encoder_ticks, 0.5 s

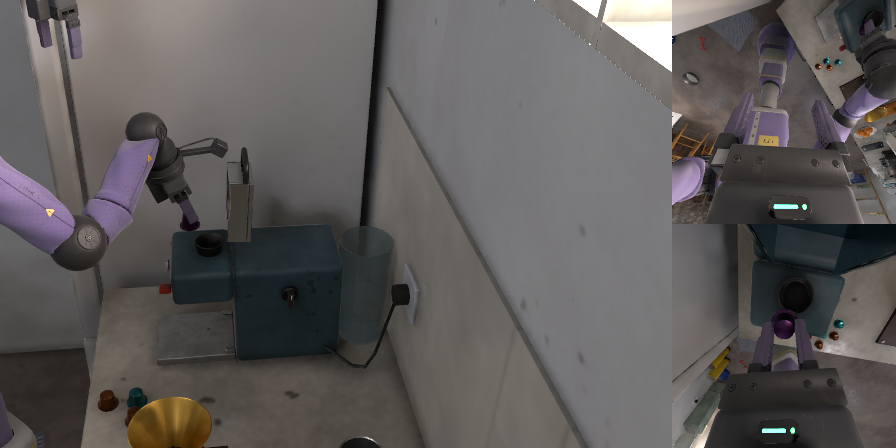R joints 24 35 -12 106 27 -105 44, 379 -267 300, 30 -16 -94, -47 -88 0, 24. L joints 115 2 -78 69 -70 110 -107, 326 -46 565, 0 0 -100, 0 -100 0, 68. Torso joints 656. Camera -393 -1101 1024, 69 46 -55, 58 -81 5
2320,2446,1911,3253,2358,859,2549,24,3360,2071,1163,2833,1249,3300,833,68,656

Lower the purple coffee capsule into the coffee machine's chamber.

2336,2447,1920,3145,2332,926,2543,16,3360,2073,1163,2836,1250,3301,835,68,656
